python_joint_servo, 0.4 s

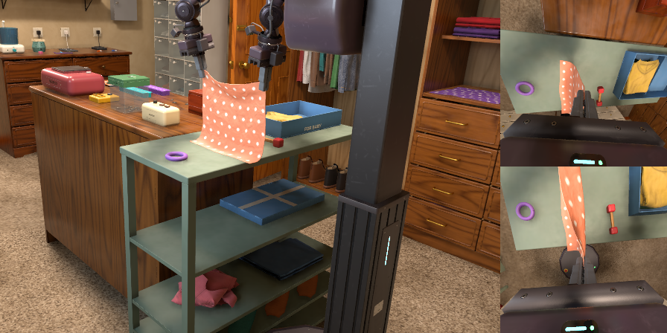R joints 119 -3 -115 127 -63 4 35, 298 -4 1130, 17 -9 -98, 0 -100 9, 2. L joints 100 2 -119 56 -64 37 -32, 575 -2 1131, -14 -21 -97, 0 -98 21, 2. Torso joints 939. Base. Camera -654 1027 1362, 65 -68 -33, -71 -70 5
right.servo_j([2.079, -0.054, -2.003, 2.213, -1.096, 0.066, 0.610])
right.gripper.move(0.002)
left.servo_j([1.741, 0.041, -2.084, 0.975, -1.114, 0.653, -0.560])
left.gripper.move(0.002)
torso.move(0.939)
base.move(0.000, 0.000, 0.000)

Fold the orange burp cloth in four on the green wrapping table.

right.servo_j([2.027, -0.023, -2.106, 2.253, -1.063, -0.044, 0.587])
right.gripper.move(0.000)
left.servo_j([1.663, -0.040, -2.094, 0.874, -1.060, 0.652, -0.555])
left.gripper.move(0.000)
